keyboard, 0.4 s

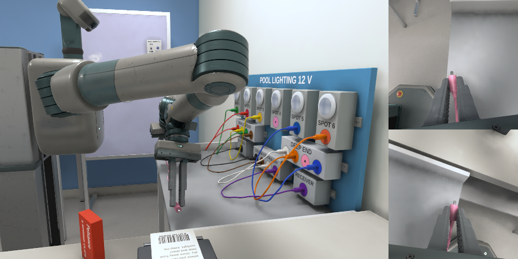R -47 322 669, 1 85 -52, -94 -17 -30, 14. L -148 325 1183, -19 86 47, 93 0 37, 14. Base. Camera 388, 0 18 98, 100 0 0

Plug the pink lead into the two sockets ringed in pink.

R> d18 r9 w7 i1 q5 x13 L> d21 r12 s11 e6 x14
